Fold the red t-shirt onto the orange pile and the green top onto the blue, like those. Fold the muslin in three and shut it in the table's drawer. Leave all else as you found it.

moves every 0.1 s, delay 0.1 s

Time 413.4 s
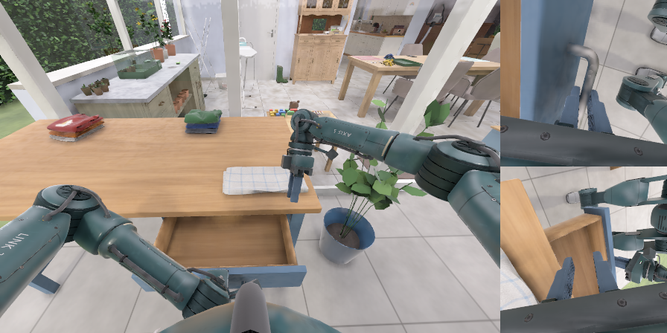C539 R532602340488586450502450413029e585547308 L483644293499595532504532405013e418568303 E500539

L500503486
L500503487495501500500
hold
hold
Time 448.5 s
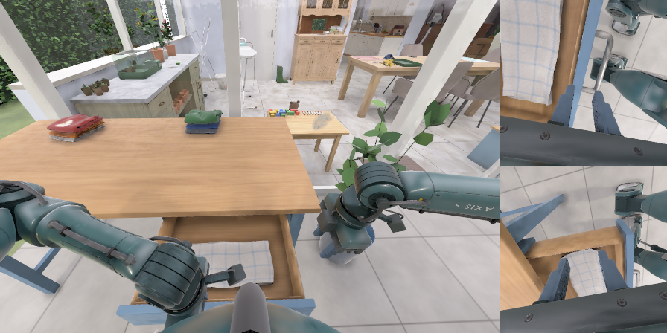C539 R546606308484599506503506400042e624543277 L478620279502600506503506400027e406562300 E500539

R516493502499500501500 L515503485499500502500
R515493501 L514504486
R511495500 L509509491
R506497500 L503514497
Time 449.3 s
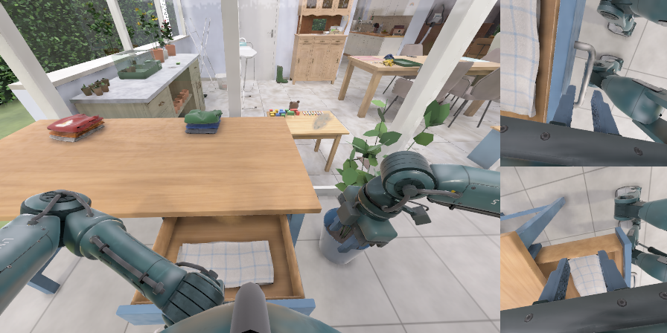C539 R554602309483598505503505400042e629541270 L483629273500600505503505400024e415570301 E500539

R504497500 L500516500
R504498500 L500515500
L500509501
hold
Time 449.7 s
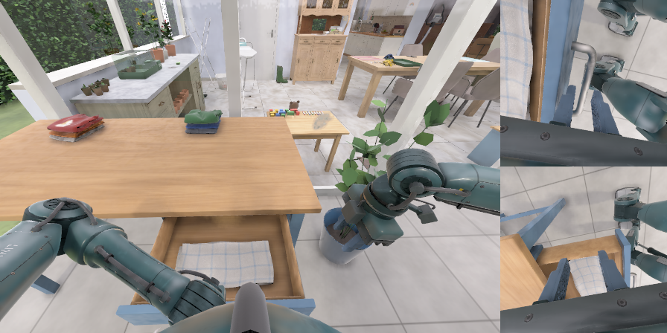C539 R556601309483598505503505400042e629541268 L483635273500600505503505400024e414573300 E500539

R500500500 L500500500
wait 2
L500504500
L500509500
L500511500
L500511499
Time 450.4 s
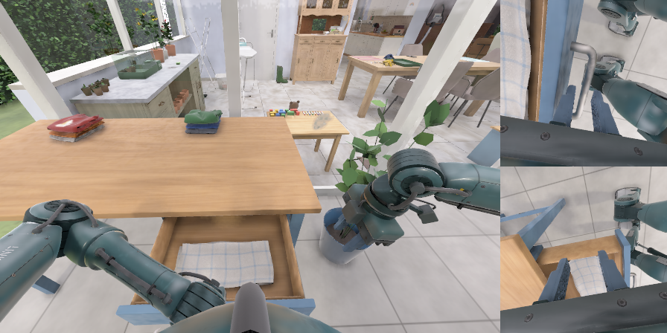C539 R556601309483598505503505400042e629541268 L483638273500600505503505400024e414574299 E500539

L500510499
L500510500
L500509500
L500509500e502501500
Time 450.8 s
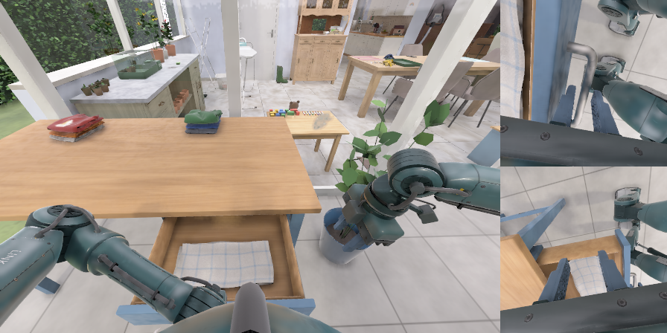C539 R556601309483598505503505400042e629541268 L483642273500600505503505400024e414576298 E500539

L500508500
L500507500
hold
L500502500
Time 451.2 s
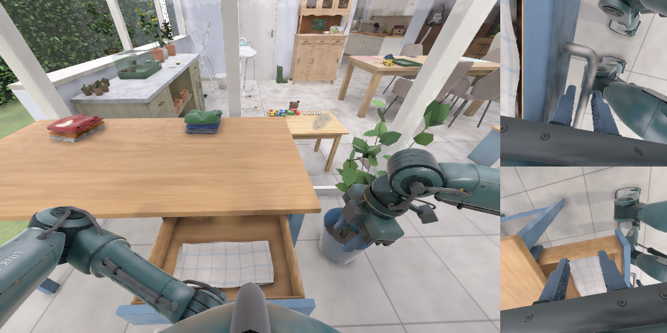C539 R556601309483598505503505400042e629541268 L483645273500600505503505400024e415577298 E500539

hold
hold
L500500500500500500476
hold
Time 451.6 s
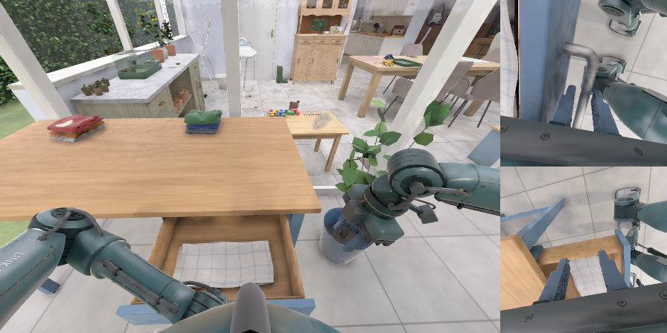C539 R556601309483598505503505400042e629541268 L483646273500600505503505400024e415577297 E500539

hold
hold
hold
hold
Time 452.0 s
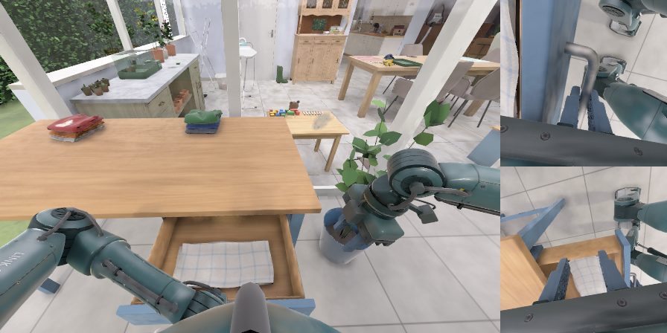C539 R556601309483598505503505400042e629541268 L483646273500600505504505400013e415577297 E500539

L500499502
L500499504501501500500
L500499507
L500499509503501500500
L500499511
L500499514504501500500
L500499519506501500500
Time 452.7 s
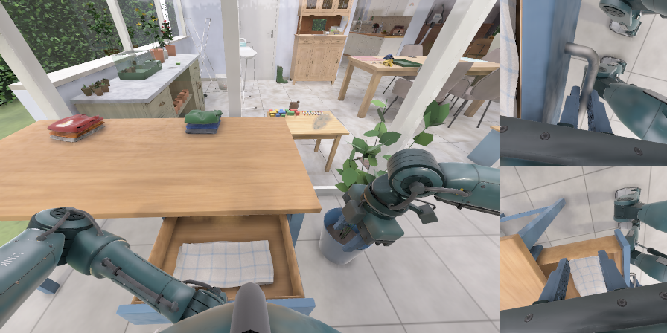C539 R556601309483598505503506400042e629541268 L483646274500600506504506400013e414576298 E500539

L500499522507501501500
L500499523507501500500
L500499523508501500500
L500500523508501500500
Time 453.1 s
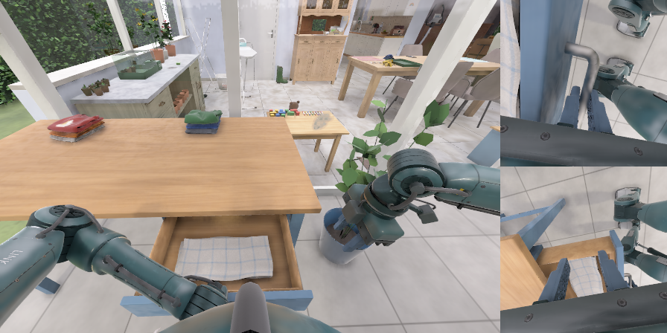C539 R556601309483598505503506400042e629541268 L483646279499599511504512401013e414575298 E500539

L500500523508501500500
L500500524508501500500
L500500524508501500500
L500500524508501500500
